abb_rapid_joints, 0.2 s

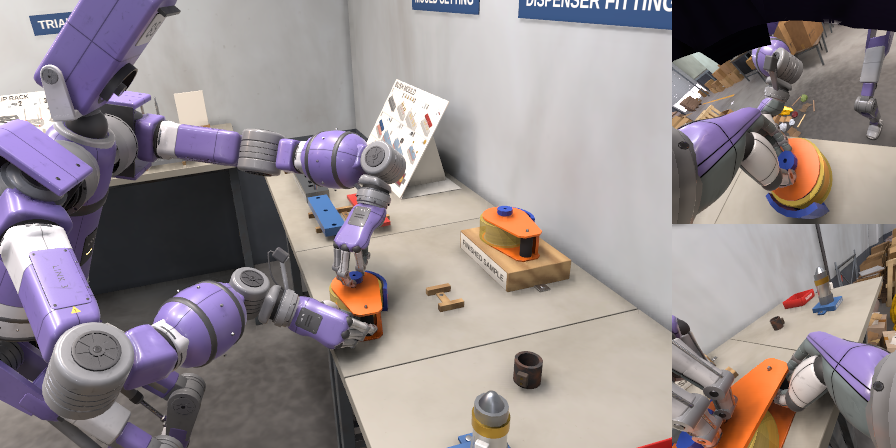R joints 76 49 -75 115 -9 -66 154, 589 -144 824, 66 52 -55, 62 -78 0, 8, tips 15 30 124, 15 61 125, 7 45 62, -10 43 56. L joints 109 -1 -65 36 99 -93 -87, 571 -57 876, 0 0 -100, 54 84 -1, 24, tips 14 -25 124, 23 -65 125, 7 -64 125, -11 -43 56. Torso joints 360. Camera 606 -928 1390, -6 91 -42, 100 3 -8
T_ROB_R: MoveAbsJ [75.5,49.5,-74.6,114.6,-9.2,-66.3,154.2], vmax, fine, tool0;
T_ROB_R: g_MoveTo 7.9;
T_ROB_R: Set_thumb [15.2,30.2,124.1];
T_ROB_R: Set_index [15.4,61.4,125.2];
T_ROB_R: Set_middle [6.6,44.9,62.3];
T_ROB_R: Set_ring [-10.0,42.8,56.0];
T_ROB_L: MoveAbsJ [108.5,-1.2,-64.8,35.6,99.4,-92.6,-87.2], vmax, fine, tool0;
T_ROB_L: g_MoveTo 24.1;
T_ROB_L: Set_thumb [13.9,-25.4,124.1];
T_ROB_L: Set_index [23.4,-64.7,125.2];
T_ROB_L: Set_middle [6.6,-64.5,125.3];
T_ROB_L: Set_ring [-10.7,-42.9,55.8];
Set_torso [360.4];

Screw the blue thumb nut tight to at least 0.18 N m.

T_ROB_R: g_MoveTo 0.0;
T_ROB_R: Set_thumb [17.9,52.6,116.4];
T_ROB_R: Set_index [18.9,40.4,117.2];
T_ROB_R: Set_middle [6.6,45.0,62.4];
T_ROB_R: Set_ring [-9.9,42.8,55.9];
T_ROB_L: MoveAbsJ [108.5,-1.0,-64.9,35.9,99.3,-92.6,-87.1], vmax, fine, tool0;
T_ROB_L: g_MoveTo 8.8;
T_ROB_L: Set_thumb [13.9,-32.9,122.6];
T_ROB_L: Set_index [22.9,-60.7,123.7];
T_ROB_L: Set_middle [6.6,-59.8,123.7];
T_ROB_L: Set_ring [-10.8,-43.0,55.7];
